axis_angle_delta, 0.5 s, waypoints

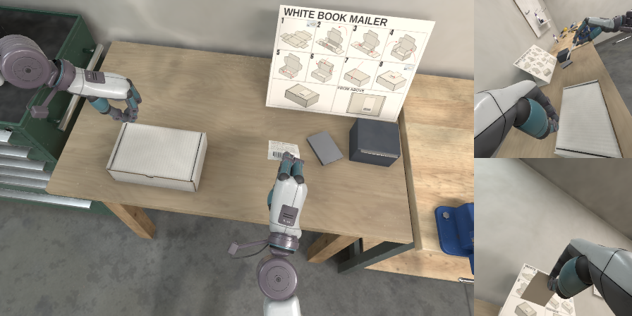R 647 -300 1050, 93 -1 -35, 35 -15 92, 0, tips 22 52 152, 24 70 154, 9 54 83. L 726 117 1032, 4 -6 -100, -47 88 -7, 0, tips 21 -52 153, 30 -68 154, 6 -64 154. Base. Camera 303 -221 1698, 46 5 -89, 15 -99 2

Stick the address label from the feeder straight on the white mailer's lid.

right position: -1.4 19.7 -0.7; rotation: 0.74 -0.66 0.11 3.2; thumb: 0.0 0.1 0.0; index: 0.0 -0.1 0.0; middle: 0.0 0.0 0.1
left position: 0.0 0.0 0.1; rotation: -0.40 -0.88 0.25 0.1; thumb: 0.0 -0.3 -0.1; index: 0.0 0.2 -0.1; middle: 0.0 0.0 0.0
base: 0.0 0.0 0.0
